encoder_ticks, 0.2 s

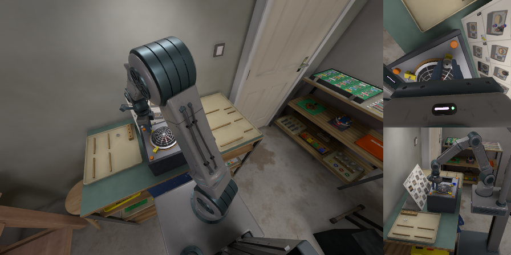R joints -25 21 -9 111 5 48 125, 497 141 1054, 0 0 -100, 93 -36 0, 23. Torso joints 592. Base. Camera -6 118 1598, 58 -27 -77, -42 -91 0
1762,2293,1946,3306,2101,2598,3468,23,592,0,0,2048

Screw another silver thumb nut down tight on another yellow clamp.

1701,2290,1872,3315,2135,2588,3766,17,592,0,0,2048
